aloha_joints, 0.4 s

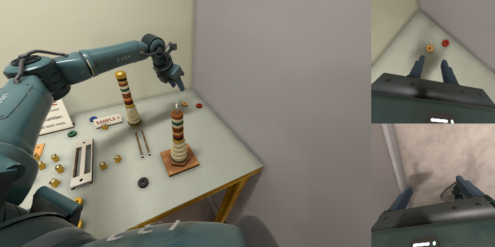R joints 2 20 -130 18 15 3 -122, -32 -373 320, -19 -5 -98, -81 58 13, 110. L joints 93 46 -90 74 -93 63 10, 650 280 958, 46 -17 -87, -33 -94 1, 42. Torso joints 341. Base. Head 21 42. Camera 107 31 1275, 69 27 -67, 36 -93 0
[1.615, 0.804, -1.569, 1.292, -1.630, 1.100, 0.172, 0.38, 0.032, 0.342, -2.275, 0.316, 0.257, 0.054, -2.124, 1.00, 0.341, 0.000, 0.000, 0.000, 0.373, 0.733]

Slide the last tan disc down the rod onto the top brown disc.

[1.511, 0.574, -1.603, 0.961, -1.721, 0.981, 0.289, 0.38, 0.033, 0.344, -2.270, 0.320, 0.256, 0.051, -2.127, 1.00, 0.341, 0.000, 0.000, 0.000, 0.372, 0.731]
